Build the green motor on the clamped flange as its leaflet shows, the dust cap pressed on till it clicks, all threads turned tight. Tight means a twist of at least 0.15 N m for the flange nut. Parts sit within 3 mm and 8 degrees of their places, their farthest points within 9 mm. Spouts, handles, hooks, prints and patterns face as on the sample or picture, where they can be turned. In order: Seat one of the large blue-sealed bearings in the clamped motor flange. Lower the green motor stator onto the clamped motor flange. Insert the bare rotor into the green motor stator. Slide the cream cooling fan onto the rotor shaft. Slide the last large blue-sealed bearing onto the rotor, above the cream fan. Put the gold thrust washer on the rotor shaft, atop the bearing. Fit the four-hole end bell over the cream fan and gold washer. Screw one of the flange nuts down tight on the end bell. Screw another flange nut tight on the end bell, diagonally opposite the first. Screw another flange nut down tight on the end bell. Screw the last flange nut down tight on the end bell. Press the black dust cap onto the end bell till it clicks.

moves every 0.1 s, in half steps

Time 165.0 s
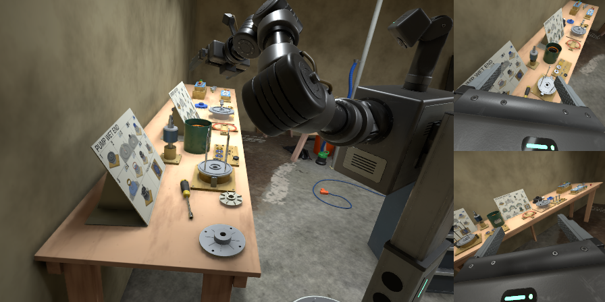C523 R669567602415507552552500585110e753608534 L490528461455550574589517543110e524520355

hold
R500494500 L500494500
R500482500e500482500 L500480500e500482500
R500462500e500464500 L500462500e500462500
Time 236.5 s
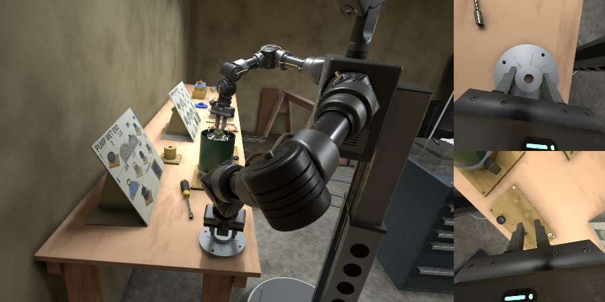C523 R502616578494599486411501545022e556522613 L512641419504589545600500491052e527548336

R500570600517504494500
R500566598515506493500
R500558588513506495500
R501550573511504496500
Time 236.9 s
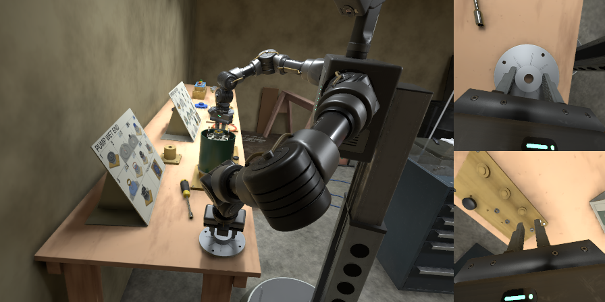C523 R502628596498600495413501548022e555528612 L512641419504589545600500491052e527548336

R504538556510502498500
R500526539508502498500
R500514520
hold
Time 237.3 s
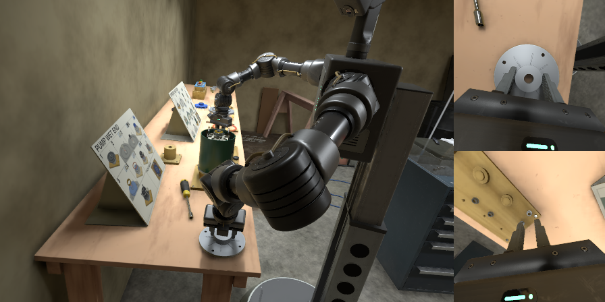C523 R503634605500600500413500550022e554531612 L512641419504589545600500491052e527548336

hold
hold
R500498500
Re496492499
hold
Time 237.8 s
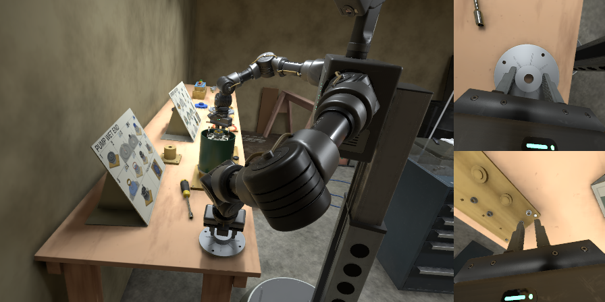C523 R503634605500600500413500550022e554531612 L512641419504589545600500491052e527548336

hold
hold
L500480502500498500500
L497456507500494500500e501476494
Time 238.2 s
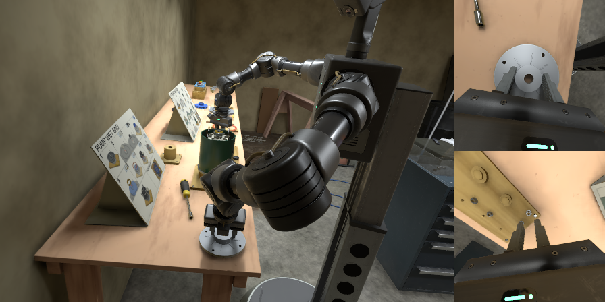C523 R503634605500600500413500550022e554530611 L512640419504589545600500492052e527548336

R500498500 L487428525500484500500e493470495
L476412542500474500500e481474506
L468404562500468500500e462484522
L465404577502464500500e441484541
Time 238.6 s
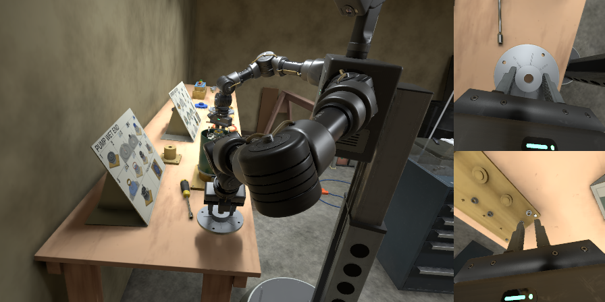C523 R503634605500600500413499550022e554530611 L508626425497590544600500506052e523544337

L463408587502462500500
L464412591500460502500
L469414594500460502500
L475418595500462500500
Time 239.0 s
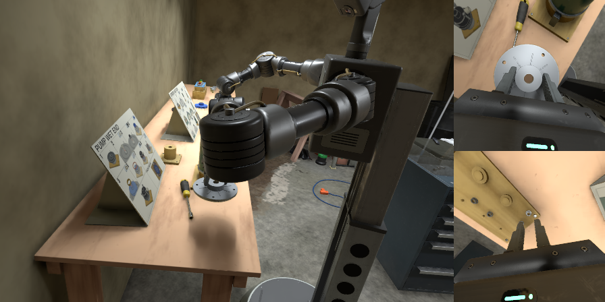C523 R502634605500600500413500550022e554530611 L501608444485589542594501533052e507540351

L482422590502466500500e403428624
L487430582502468500500e417384630
L492434577500468500500e436342636
L493428583500466500500e453338659
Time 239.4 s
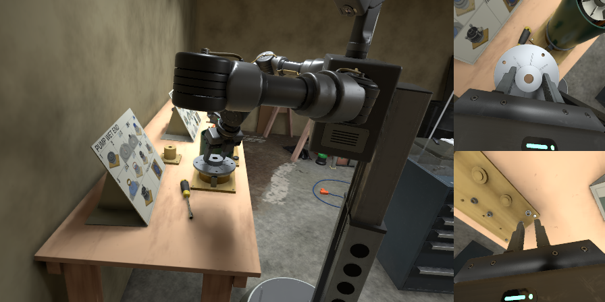C523 R502634605500600500413500550022e554530611 L499595459476589539585500552052e491521376

L499424592500464500500e473354673
L505426603500462500500e491376684
L511438610500460500500e508394688
L520456614500460500500e525416691
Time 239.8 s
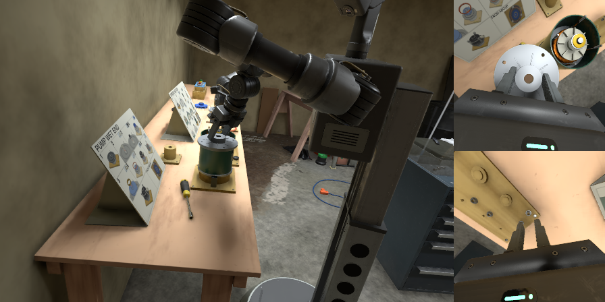C523 R502634605500600500413500550022e554530611 L500583478468589531570500572052e488497409

L528472617502462500500e549418688
L538486615502466500500e562436681
L541492608500468500500e567456664
L542498595500468500500e559484639
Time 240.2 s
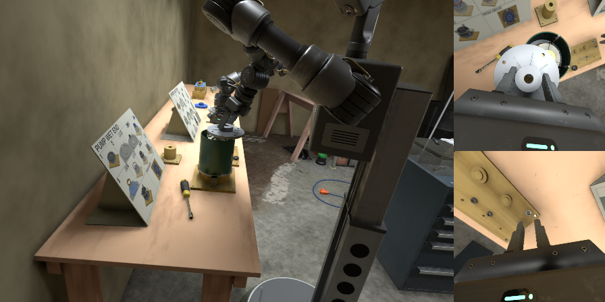C523 R502634605500600500413500550022e554530611 L507581499462589523552501585052e499485443

L534500575500472500500e553496607
R500500498 L526502554502478500500e540500575
L517500533502488500500
L509498514502494500500
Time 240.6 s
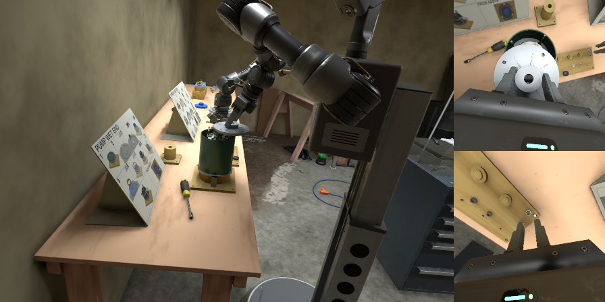C523 R502634605500600500413500550022e554530611 L511581509459589518540500591052e507484459

hold
hold
hold
hold
L483500508
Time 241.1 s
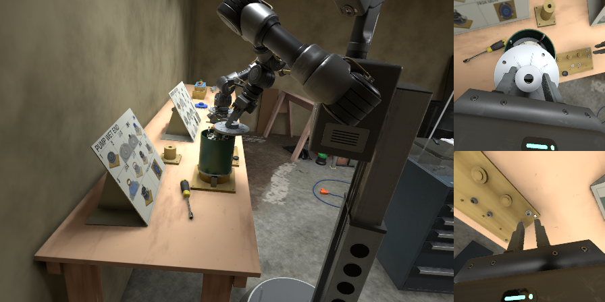C523 R502634605500600500413500550022e554530611 L511581509459589518540500592052e507484460

L462502514498498500500
L445504520
L443504522
L455506518
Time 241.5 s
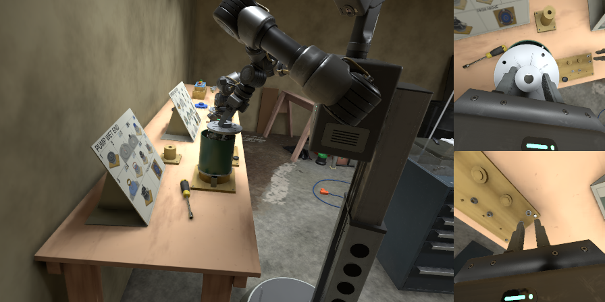C523 R502634605500600500413500550022e554530611 L503582513459590517539501592052e505487458

L470508512500498502500
L487512507
L496514503
L500516500
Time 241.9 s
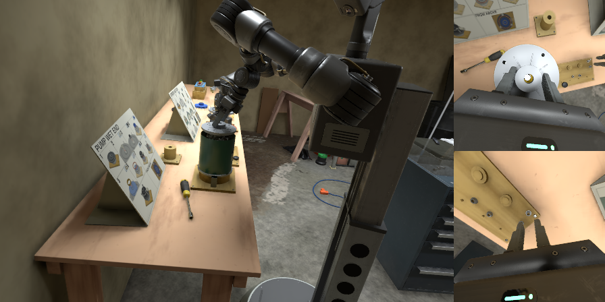C523 R502634605500600500413500550022e554530611 L499585515458589516538501592052e503490459

L502518500
L502518500
L502520500
L502520500500500498500
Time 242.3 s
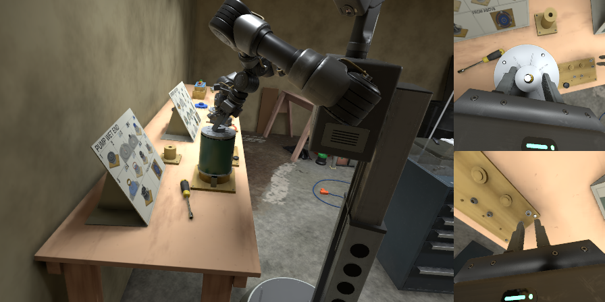C523 R502634605500600500413500550022e554530611 L499589515458589516538501592052e503493460

L502522500
hold
L500514500
hold
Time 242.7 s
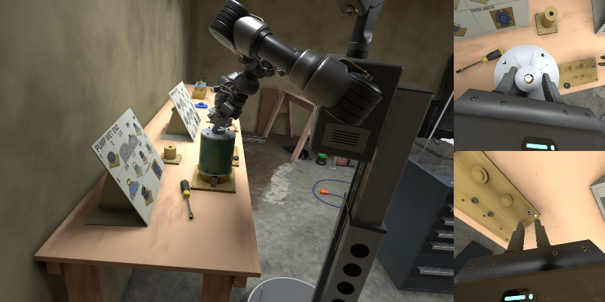C523 R503634605499600500413499550022e554530611 L499590515458589517538501592052e502495460

hold
L500518500497500496500
L502526500495500497500
L502534500
L502542500
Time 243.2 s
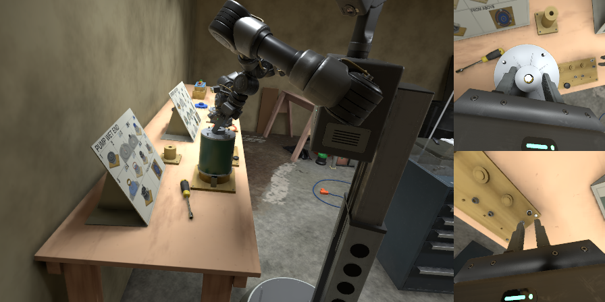C523 R503634604499600500413499550022e554530611 L499590515458589517538501592052e502495461

L502542500495500495500
hold
hold
L502542500
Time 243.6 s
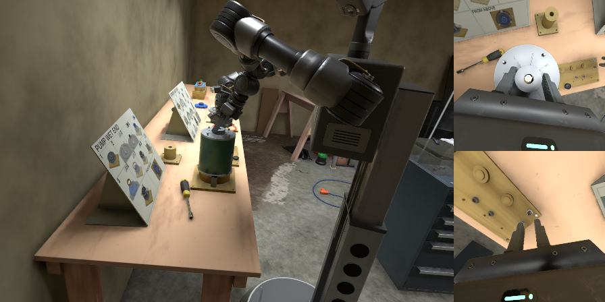C523 R503634605499600500413499550022e554530611 L499591515457589516538502592053e502495461

hold
L500526500497502495500e499512504
L500506500500502498500e502496500
L500500500500502498512e501492496
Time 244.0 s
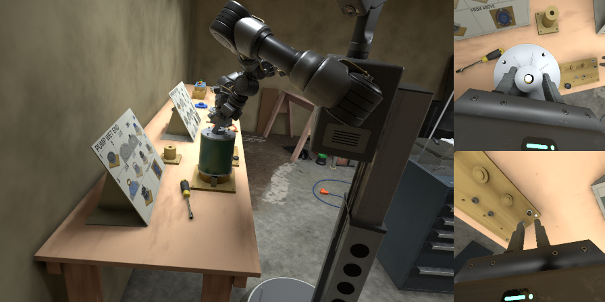C523 R503634605499600500413499550022e554531611 L499591515458589516538501592053e502495461

L498498500e499494496
L500498500
hold
hold
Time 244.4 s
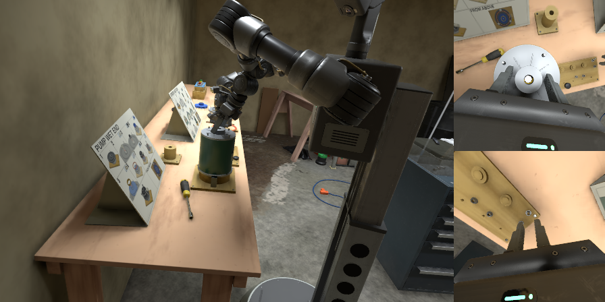C523 R502634605500600500413500550022e554530611 L498591515458590516539501592065e503494461

hold
hold
R494514493 L500480500
R489524486500500498500 L499458496502502500500
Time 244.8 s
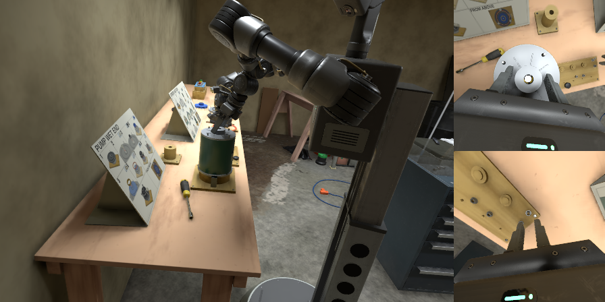C523 R502635605500600500413500550022e554531611 L499590515459590516539501592065e503494460

R489534484 L496440482502506502500
R491532488 L490438461502514502500
R496532493 L482444434500520502500
R500526498500500502485 L475452411500524502500
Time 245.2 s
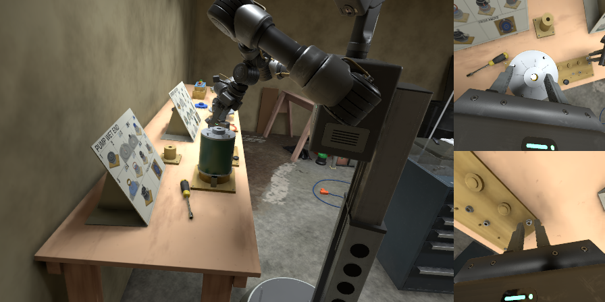C523 R501640603501600500413501550022e550535608 L498580511459589520544500590065e501486449

R500518498 L472464395502526502500
L473474389502528502500e471488343
R500500498 L472482387502528502500e478500337
L470484386500528502500e489512331
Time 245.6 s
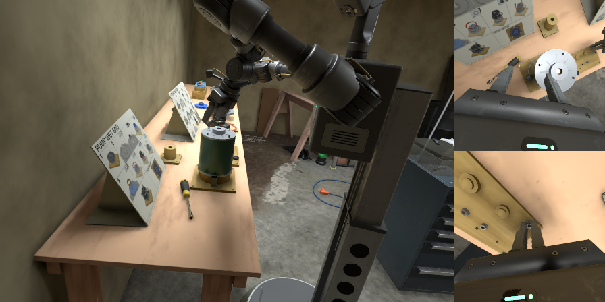C523 R500643602500600500413500550010e550537608 L492574492462588528559500581065e495483421

L470486386500526500500e498526323
R500500500500500500497 L470488386500526500500e511536318
L472488387502526502500e526542321
R500500500 L472488387502528502500e541548324
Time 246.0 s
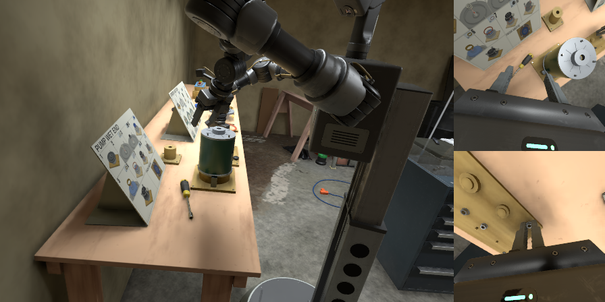C523 R500643602500600500413500550010e550537608 L486571468468588535573500568065e496488388

L472486387502528502500
L473484391500526502500
L476486403500524502500
L479488419500520502500
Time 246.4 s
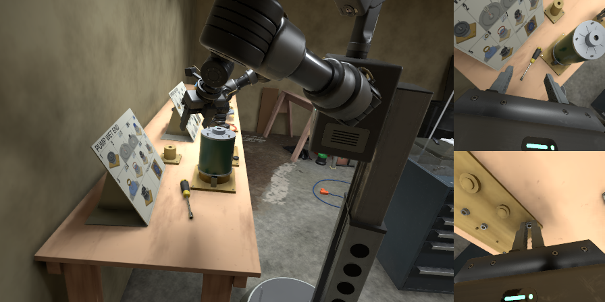C523 R501643602500600500413500550010e550537608 L481568448473587542584500554065e506498359

L485492440500514500500
L489494457500510500500
L494498479
hold
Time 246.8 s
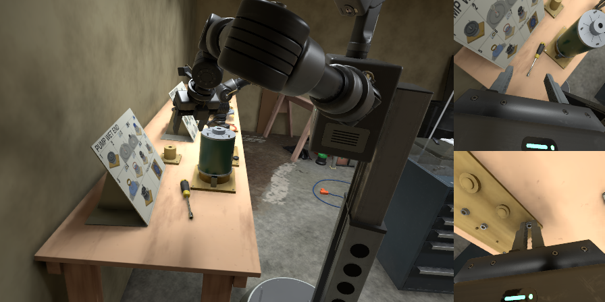C523 R501643602500600500413500550010e550537608 L478567438476587544588500548065e513503349

L500500500
hold
hold
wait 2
R500502500
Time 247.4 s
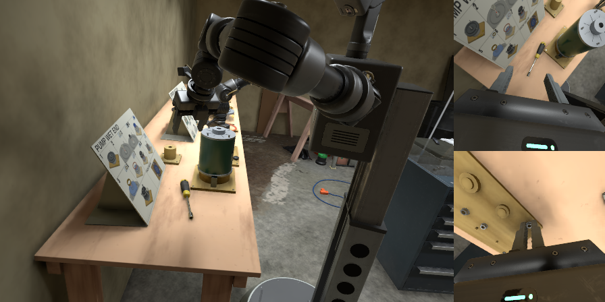C523 R501643602500600500413500550010e550537608 L478567438476587544588500548065e513503349

hold
hold
R500482498500498500500
R501460496500494498500
R503436483500484500500
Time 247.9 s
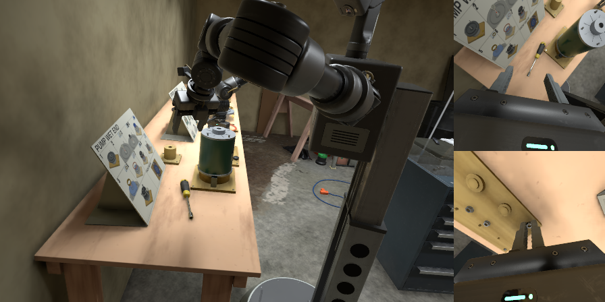C523 R500639602500600500412500548010e551535608 L478567439476587544588500548065e513503349

R508428468500472500500
R508426449500466500500
R509430437500462500500
R511432426500460498500
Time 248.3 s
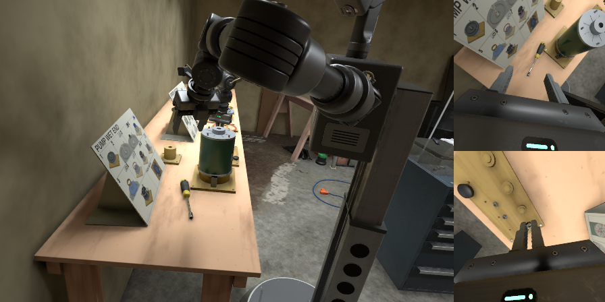C523 R502625592500600500404500527010e551525609 L478567438476587544588500548065e513503349

R512436422500460498500
R512438418500460498500
R511440416500460500500
R513440414500460500500
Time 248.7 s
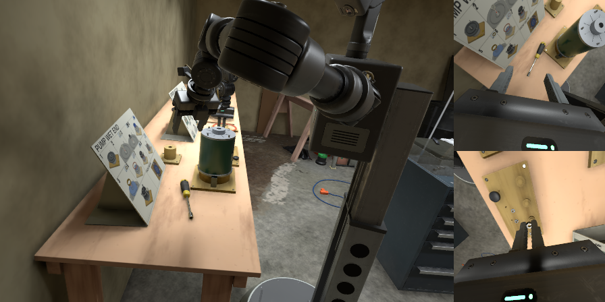C523 R504614577500600501400500501010e549516606 L478567438476587544588500548065e513503349

R515440413500460500500
R515440413500458498500
R513440414500458498500e480450461
R513442414500460498500e478448455
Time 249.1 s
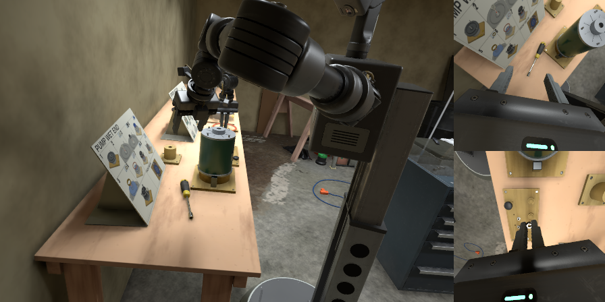C523 R506604563500600501403500477010e546507600 L478567438476587544588500548065e513503349

R513442414500460500500
R513444414500460500500
R512446412498460500500
R514452409498460498500
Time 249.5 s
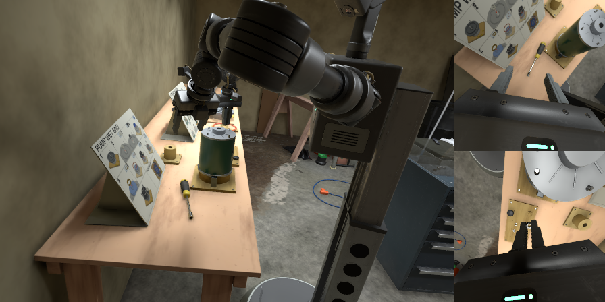C523 R508592544500600500413500450010e541498591 L478567438476587544588500548065e513503349

R513460407500460498500
R515474413500464500500
R512486422500468500500
R510494441498476500500
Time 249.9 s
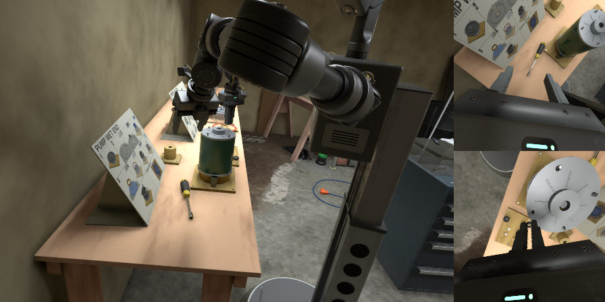C523 R511587528500600501427500432010e537494580 L478567438476587544588500548065e513503349

R506498458500482500500
R504500479
hold
R500500498
hold
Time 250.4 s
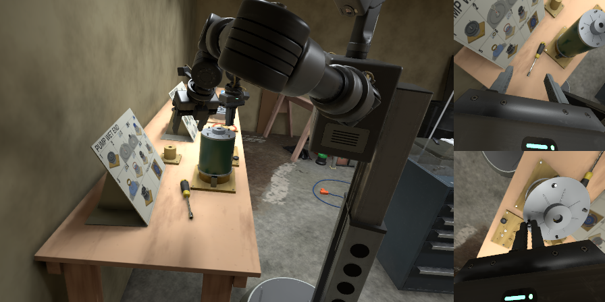C523 R511587524500600501431501428010e535493575 L478567438476587544588500548065e513503349

hold
hold
R500510502498500500500
R500518502
R502522502 L500500500
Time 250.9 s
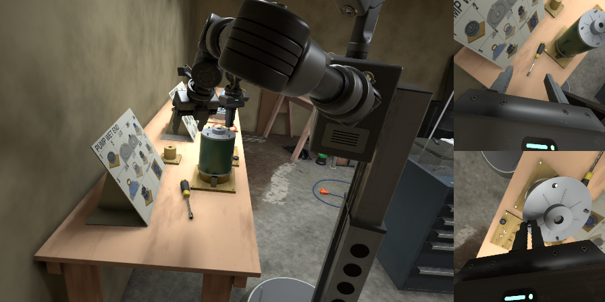C523 R511589524500600500431500428010e534494575 L478567438476587544588500548065e513503349

R500516500e495506495
R500514500e497502495
R500512500
hold
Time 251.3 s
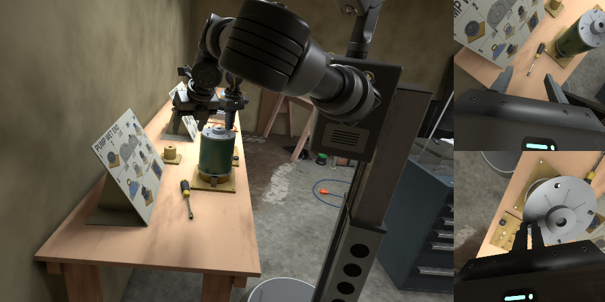C523 R511592524500600500431500428010e534495575 L478567438476587544588500548065e513503349

hold
hold
R500506498500544500500
R500506498500590500500
R500506498500622498500
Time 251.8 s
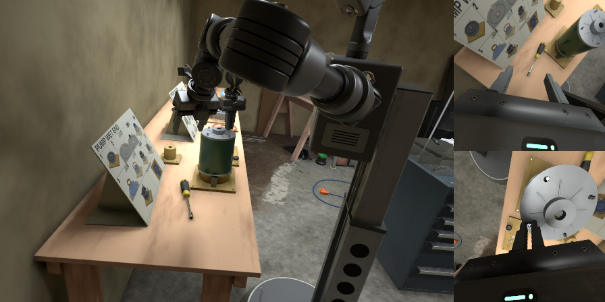C523 R511592524500600500410500456009e533496575 L478567438476587544588500548065e513503349

R500506498500628498500
R500506498500628500500
R500504498500628500500e497516507
R500504498500628500500e498508502
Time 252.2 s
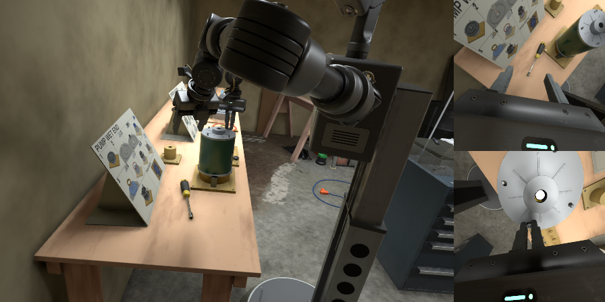C523 R511592524500600500406500535009e533500577 L478567438476587544588500548065e513503349

R498504498500630500500e502492498
R498504498500630500500
R498504498500628500500e498504502
R498504500500628500500
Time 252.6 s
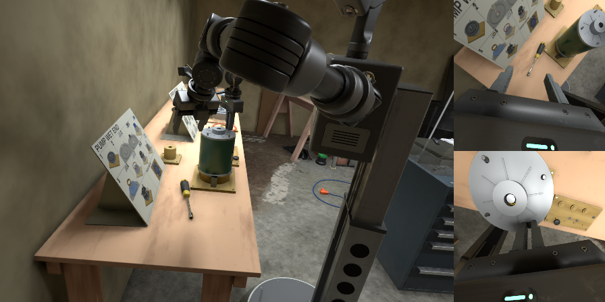C523 R511592524500600500462500592009e533500577 L478567438476587544588500548065e513503349

R498504500500628500500e500500498
R498504500500630500500e501494496
R500504500500630500500
R500504500500630500500
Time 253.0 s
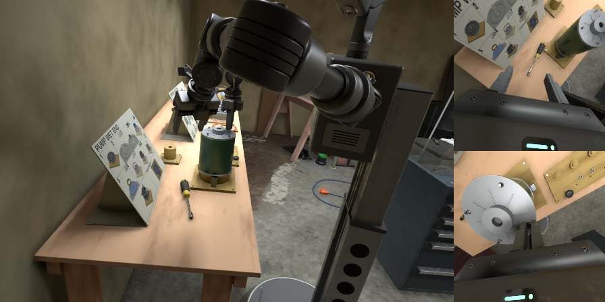C523 R511592524500600500542500591009e533499577 L478567438476587544588500548065e513503349

R500504500500628500500e498506498
R500504500502628500500e500488492
R500502500502628500500
R500502500500630500500
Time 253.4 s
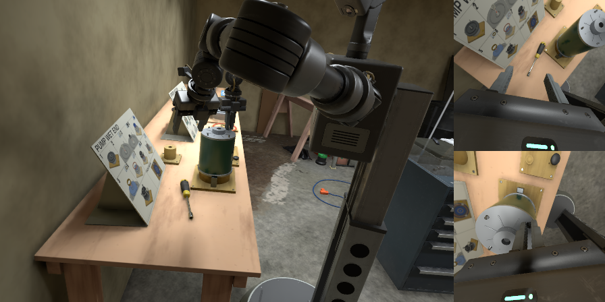C523 R511592524500600500595500532009e533499576 L478567438476587544588500548065e513503349

R500502500500630500500e497514505
R500502500500630500500e499498496
R500502500500628500500e500488492
R500502500500628500500
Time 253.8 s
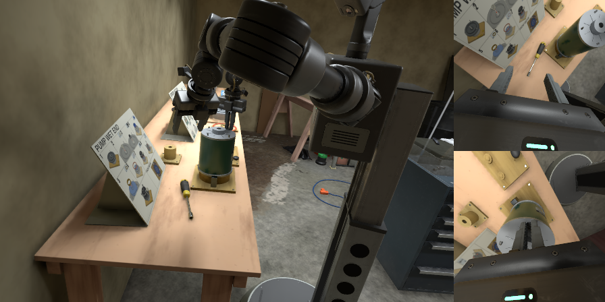C523 R511592524500600500592500461009e533499576 L478567438476587544588500548065e513503349

R500502500500628500500
R500502500500628500500e497514505
R500502500500618500500
R500502500500582500500
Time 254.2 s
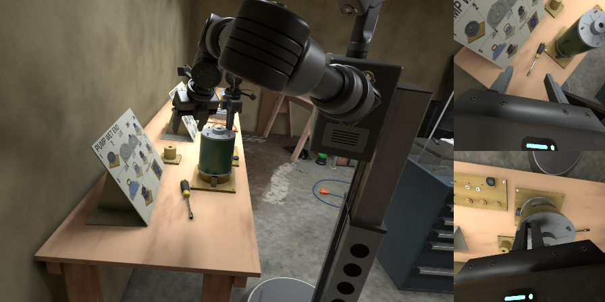C523 R511592524500600500527500404009e532501577 L478567438476587544588500548065e513503349

hold
hold
hold
R500502500500500500507
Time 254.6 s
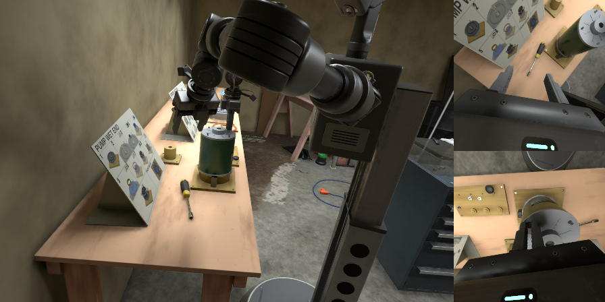C523 R511592524500600500518500402009e532502577 L478567438476587544588500548065e513503349

hold
hold
hold
R500498500500492500500
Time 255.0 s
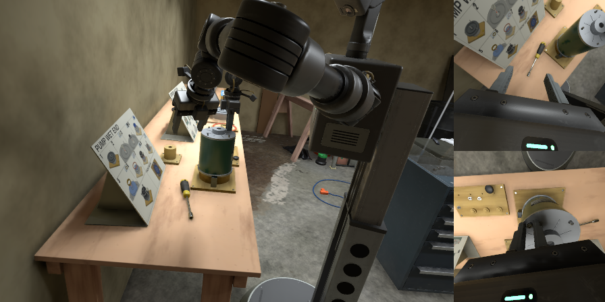C523 R511592524500600500518500402016e532502577 L478567438476587544588500548065e513503349

R502498500500452500500
R502500500500408500500e503486495
R500500500500378500500
R500500500500372500500
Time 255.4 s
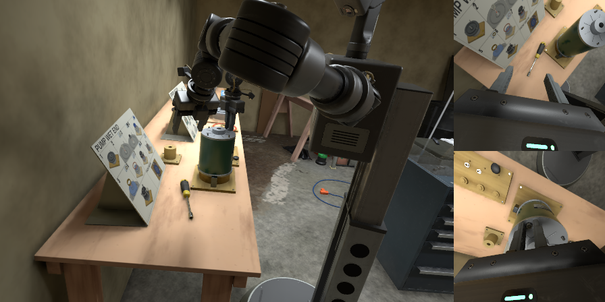C523 R511592524500600500569500428016e533500577 L478567438476587544588500548065e513503349

R500498500500370500500e503484493
R500500502500370500500
R500500500500372500500e505480493
R500500502500370500500
